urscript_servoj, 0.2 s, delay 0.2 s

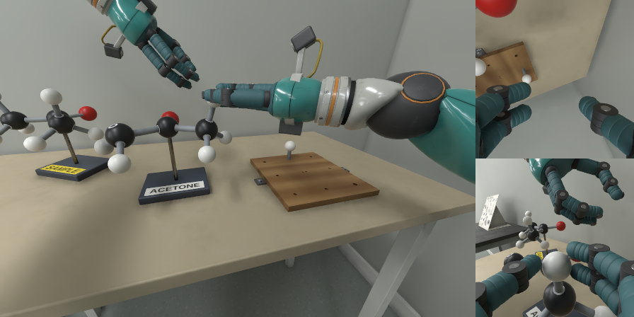R joints 42 33 -28 111 87 -27 55, 497 44 1008, 37 93 2, 93 -37 -7, 24, tips 0 -21 145, 12 19 146, -12 22 147. L joints 132 66 -127 94 -20 22 7, 615 122 1046, 42 -61 -68, 90 17 40, 44, tips 0 31 145, 12 -30 147, -12 -29 147. Torso joints 453. Base. Head 2 24. Camera 198 3 1032, 91 3 -40, 4 -100 0
servoj([0.7289, 0.5841, -0.4958, 1.9337, 1.5205, -0.4790, 0.9654]) # right
rq_move(207) # right
set_thumb([0.000, -0.021, 0.145]) # right
set_index([0.012, 0.019, 0.146]) # right
set_middle([-0.012, 0.022, 0.147]) # right
servoj([2.3125, 1.1491, -2.2135, 1.6396, -0.3440, 0.3906, 0.1208]) # left
rq_move(167) # left
set_thumb([0.000, 0.031, 0.145]) # left
set_index([0.012, -0.030, 0.147]) # left
set_middle([-0.012, -0.029, 0.147]) # left
set_torso([0.453])
set_base([0.000, 0.000, 0.0000])
set_head([0.0363, 0.4156])

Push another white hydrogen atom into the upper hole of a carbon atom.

servoj([0.7008, 0.6087, -0.4753, 1.9573, 1.5546, -0.4890, 0.9422]) # right
rq_move(179) # right
set_thumb([0.000, -0.027, 0.145]) # right
set_index([0.012, 0.027, 0.146]) # right
set_middle([-0.012, 0.028, 0.146]) # right
rq_move(166) # left
set_middle([-0.012, -0.030, 0.146]) # left
set_base([0.000, 0.000, 0.0001])
